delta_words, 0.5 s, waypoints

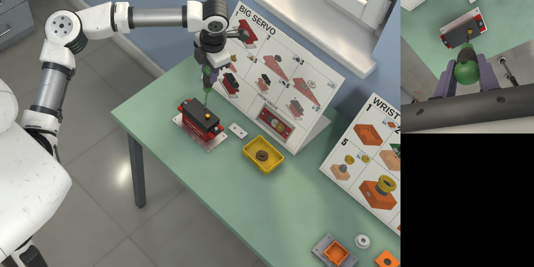R 86 1193 967, 0 100 1, 50 1 -86, 31. Camera 1494, 4 84 54, 100 -5 0

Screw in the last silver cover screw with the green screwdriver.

R right 20 up 4 near 20 ccw 62 tipright 1 close 10
